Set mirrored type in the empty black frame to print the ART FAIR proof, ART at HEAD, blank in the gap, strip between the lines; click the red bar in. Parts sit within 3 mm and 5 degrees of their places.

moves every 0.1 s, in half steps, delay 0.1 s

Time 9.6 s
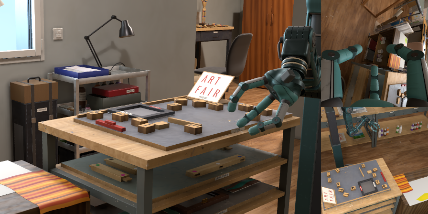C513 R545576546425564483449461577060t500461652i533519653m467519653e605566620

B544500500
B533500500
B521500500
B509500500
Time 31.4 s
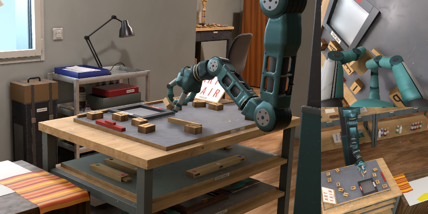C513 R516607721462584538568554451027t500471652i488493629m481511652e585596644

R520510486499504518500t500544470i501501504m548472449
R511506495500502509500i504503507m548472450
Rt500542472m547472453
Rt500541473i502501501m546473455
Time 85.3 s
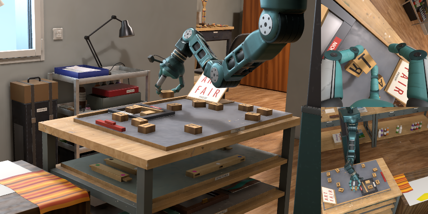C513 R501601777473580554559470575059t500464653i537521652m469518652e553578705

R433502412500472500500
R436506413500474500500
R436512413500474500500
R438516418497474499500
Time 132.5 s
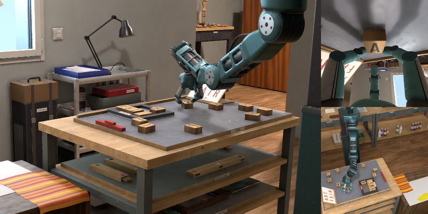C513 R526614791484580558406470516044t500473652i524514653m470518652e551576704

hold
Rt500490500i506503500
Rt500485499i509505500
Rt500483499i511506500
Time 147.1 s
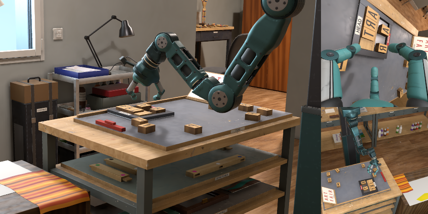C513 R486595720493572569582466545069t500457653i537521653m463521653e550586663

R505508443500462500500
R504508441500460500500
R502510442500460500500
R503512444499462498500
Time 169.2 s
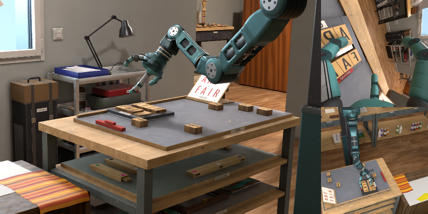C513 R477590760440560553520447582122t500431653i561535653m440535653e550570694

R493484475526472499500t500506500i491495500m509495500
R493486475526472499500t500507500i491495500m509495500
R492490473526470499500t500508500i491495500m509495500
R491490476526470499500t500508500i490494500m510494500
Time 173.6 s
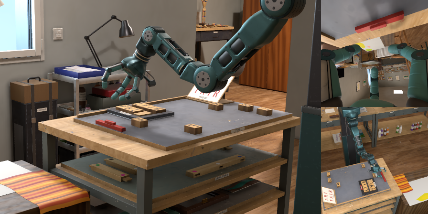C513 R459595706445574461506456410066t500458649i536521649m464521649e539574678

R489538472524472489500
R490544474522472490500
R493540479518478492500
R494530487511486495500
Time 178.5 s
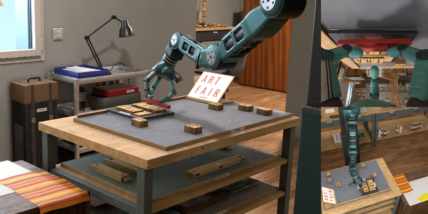C513 R493608758463587466527475407046t500465638i532518639m481511633e551560704

R497502499502500490500i489491495
R497504499i489491495
R497508499i489491495
R499510498i489491495
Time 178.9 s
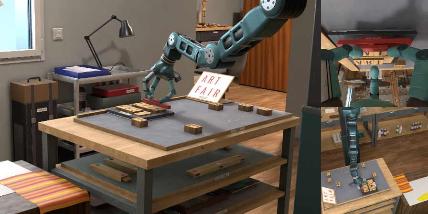C513 R492609758467588467526474407046t500466638i532518640m481511633e549558704

R499510498i489491495
R492506493i489491494
R485502487i489491494
R482500484i489491494
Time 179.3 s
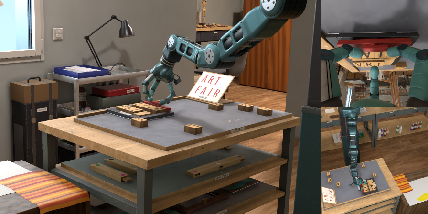C513 R492611758467588467526474407046t500466638i532519640m481511633e549559704

R484500485i489491494
R489498490i489491494
R492498493i489491494
R497500497498500496500i489491494
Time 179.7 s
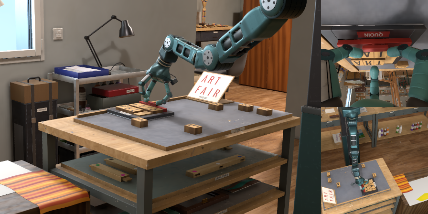C513 R489611755467588467526475407046t500466638i532519640m481511633e548560702

R498502501496500495500i489491494
R497502503493500494500i489491494
R497502503493500494500i489491494
R497500503496500495500i489491494
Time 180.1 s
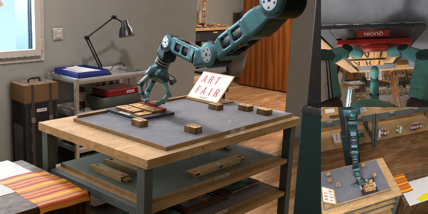C513 R488611755470588464525471408046t500466638i532519640m481511633e546556704

R497500503i489491494
R497498503i489491494
R497500503i489491494
R499500503503500503500i489491494
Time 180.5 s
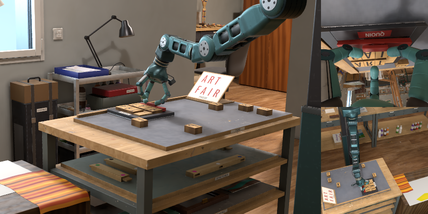C513 R487611755471588463524469408046t500466638i532519640m481511633e545552705

R500502500506500504500i489491494
R500504500507500506500i489491494
R499506498507500506500i489491494
R502506499i489490494
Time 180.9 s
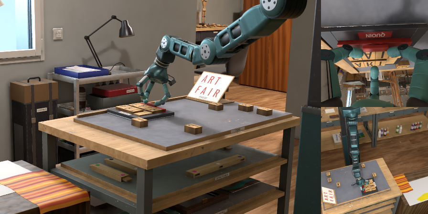C513 R488612755470589465525472407046t500466638i533519640m481511633e546556704

R502506499502498504500i488490494
R502506499501498502500i488490494
R502508499i488490494
Ri488490494
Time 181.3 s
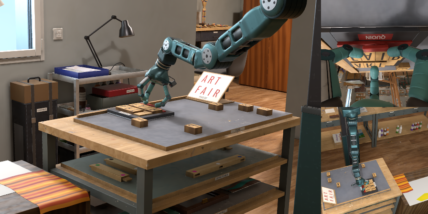C513 R488613755467589467526474407046t500466638i533519640m481511633e547559702

Ri489491494
Ri489491495
Ri489491495
Rt500507497i491493496
R500498500t500502499i497498499
R500496500t500499501i500500501
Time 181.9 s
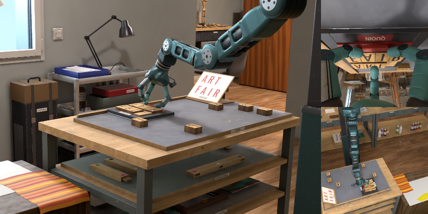C513 R488614755468589467526474407046t500466638i532519639m481511633e547559702

R500494500t500498502i501501502m499501500
R500492500t500498502i502501503m498501500
R500492500t500497505i504502507m492505506
R500492500t500494510i506503511m486508515
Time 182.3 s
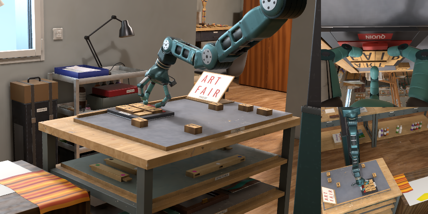C513 R488613755468589467526475407050t500464640i534520642m479512633e547559702

R506494504498502505500t500496507i503502506m487508514
R513498505498502510500i501501503m491505509
Rt500501499
R503500501500500504500t500501499i499499499
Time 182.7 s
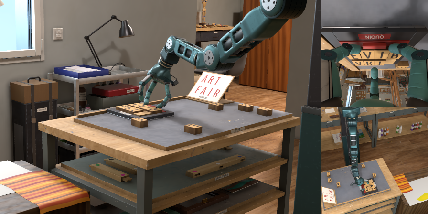C513 R489611756464587467526475407066t500459648i537522650m465520648e549560702

R500498500t500500499
Rt500498501
R500500500
R500506500
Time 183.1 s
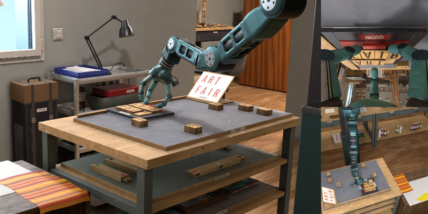C513 R489611756463587466526475407066t500459648i536521649m464521649e550561702

R500512500
R497516499
R498520496
R498528496
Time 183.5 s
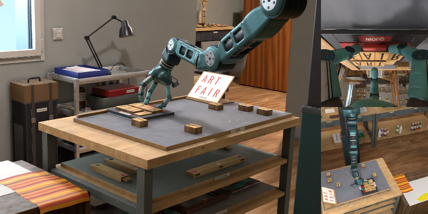C513 R489612756463587467526476407066t500459648i536521648m464521649e550561702

R498534496t500499501i500500501
R497534497
R498532496i500500502
R499522498
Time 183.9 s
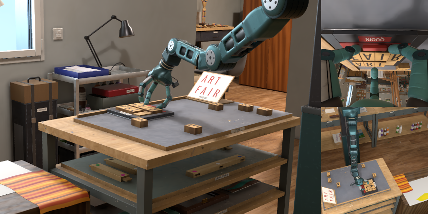C513 R489613756462587468526477406066t500459648i536521647m464521649e549560702

R499512498
R499504498t500498501i500500502
R501498497t500498501i500500502
R498502495498500501500
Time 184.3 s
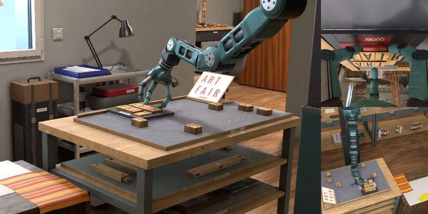C513 R489612756463587467526476407066t500459649i536521649m464521649e549561702

R495506494t500498501
R492508493
hold
Ri501501500
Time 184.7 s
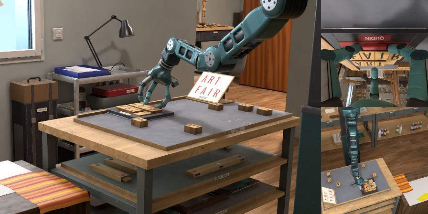C513 R489612755463587467526476406066t500458649i535520650m464521649e549561702

hold
R498510496t500502497i499499497m502499496
R498512496t500506492i494496489m507496489
R498514496t500512488i490494488m510494489
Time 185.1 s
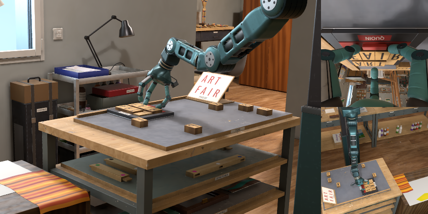C513 R489613755463587467526476406064t500459648i535520648m466520646e549561702

Rt500512491i491495491m509495493
Rt500505500i502501503m503498497
R500496500t500496506m502499499
R502494499t500499504i495497498m503498498
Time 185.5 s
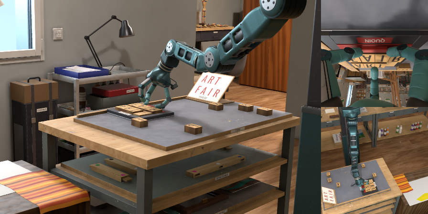C513 R488614755463587467526475407052t500464643i533519643m475514637e549561702

R502494499t500504500i489494493m506496496
R500494500t500508498i488493493m508495496
R498494501i491495495
Rt500509495i489494492m505497499
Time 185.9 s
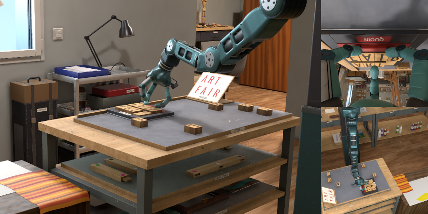C513 R489613755463587466526475407044t500463645i530517640m483510633e549561702

Rt500509494
hold
hold
R500492500t500507497i491495495
R500490500t500502500i497498499
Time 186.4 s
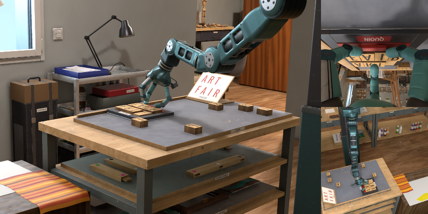C513 R488613755463587466526475407042t500464643i530517639m485508633e549561702

R500488500t500499501i500500501m499500500
R502492499t500497502i505503504m498501500
R502492499t500494506i509505511m487507505
R502488499t500492509i510506512m481511515
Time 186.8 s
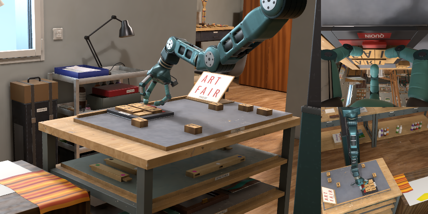C513 R488611755463587467526475407042t500464643i529517640m485509633e549561702

R502482499t500496505i505503508m483510515
R503470497t500500501i500500501m489506510
R519442483t500502498i498499498
R537418465
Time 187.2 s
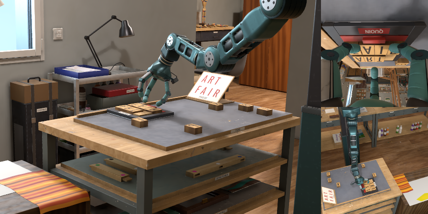C513 R489607755463587467526475407067t500458651i537522651m466520648e549561702

R551410453t500499499
R554414449
R543428459
R527448472
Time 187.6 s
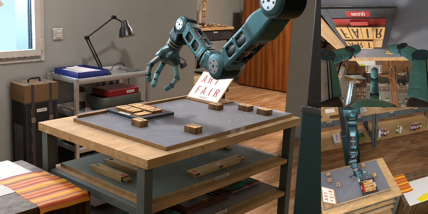C513 R498590747462587468526476406067t500458649i536521649m464521649e553567699

R512470488
R505490496
hold
hold
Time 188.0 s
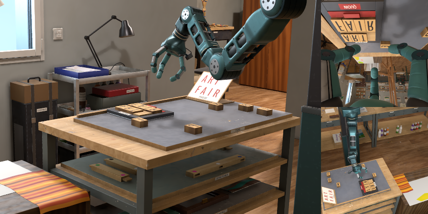C513 R501582743463587467526476407067t500458649i536521649m464521649e554567699

hold
hold
hold
hold
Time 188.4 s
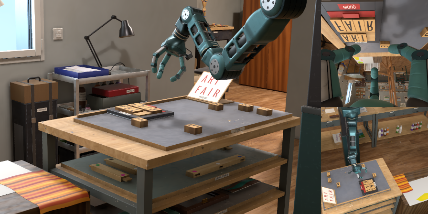C513 R501583743463587467526475407067t500458649i536521649m464521649e554567699

hold
hold
hold
hold
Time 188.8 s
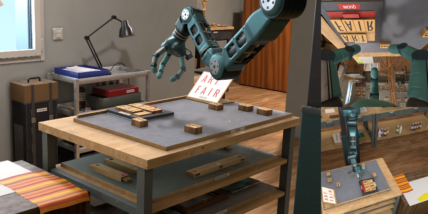C513 R501583743463587467526475407067t500458649i536521649m464521649e554567699

done
